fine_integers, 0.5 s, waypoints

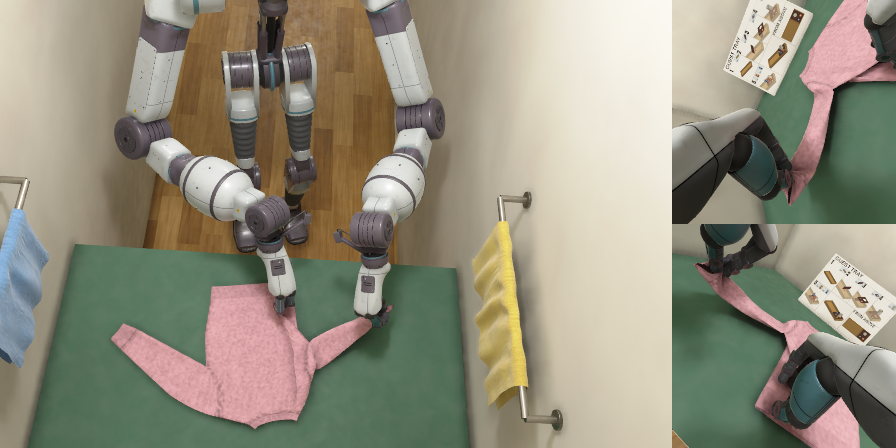R 614 -96 824, 1 1 -100, 100 -4 1, 30, tips 22 32 153, 30 83 155, 6 84 154. L 744 123 896, 21 40 -89, -88 47 0, 0, tips 20 -42 152, 26 -59 154, 7 -57 153. Base. Camera 1182 -267 2385, -42 20 -88, 24 97 11
61411,-9601,82373,22599,21815,154,3044,2154,3247,15278,3000,8306,15451,577,8356,15425,74444,12285,89576,-14013,23335,3292,0,1982,-4213,15206,2609,-5946,15357,696,-5748,15288,0,0,0

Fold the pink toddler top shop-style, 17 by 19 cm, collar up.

61415,-9546,82389,22595,21808,159,2123,2167,3931,15153,3000,7802,15353,578,8156,15325,74068,13135,87812,-13748,22884,3611,39,2384,-6568,14397,2857,-4421,14712,705,-5231,15008,0,0,0
